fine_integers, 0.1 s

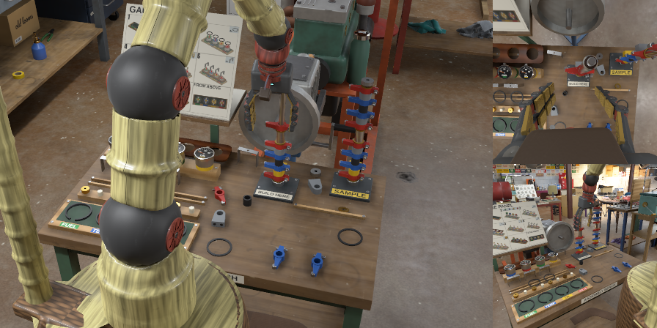R 650 9 1017, 22 5 -97, 21 -98 0, 88. Camera -550 -412 1806, 75 31 -59, 39 -92 2
64958,949,101678,-30820,-3274,-3542,8795

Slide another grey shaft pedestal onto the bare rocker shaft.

61141,2654,98544,-30008,-7534,-2823,8795
